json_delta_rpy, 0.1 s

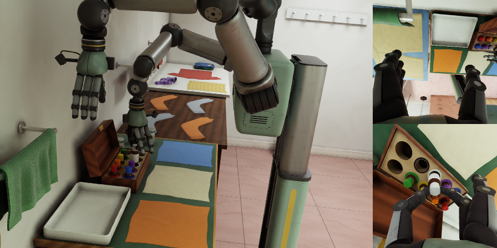R 494 -2 141, 0 1 -100, -72 70 1, 17, tips 0 -18 144, 23 79 145, 0 17 146, -23 89 140. L 522 425 423, 0 0 -100, 0 -100 0, 126, tips 0 76 145, 23 -74 147, 0 -74 147, -23 -74 147. Base. Camera 208 1389 733, 6 -94 -33, -99 -9 8

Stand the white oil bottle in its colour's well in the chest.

{"right": {"position": {"x": 0.7, "y": -0.4, "z": -1.1}, "rotation": {"roll": 0.3, "pitch": 0.4, "yaw": 0.0}, "grip": 0.02}}
